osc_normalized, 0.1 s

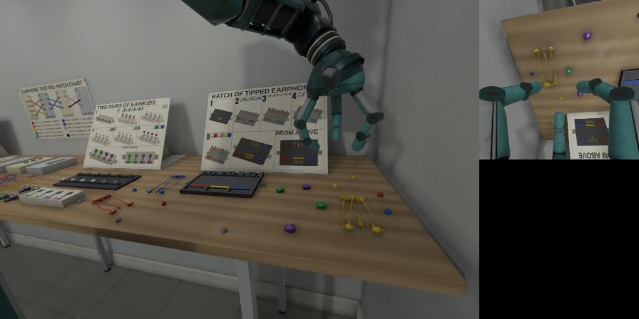R 466 308 145, 6 1 -100, -61 79 -3, 64, tips 0 -41 147, 35 20 147, -35 20 147. Base. Camera 314 -105 255, -8 95 -30, 99 6 -10

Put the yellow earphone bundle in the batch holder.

[0.000, 0.000, 0.000, 0.000, 0.000, 0.000, 0.13, 0.000, 0.000, 0.000, 0.000, 0.000, 0.000, 0.000, 0.000, 0.000, 0.110, 0.001, 0.021]
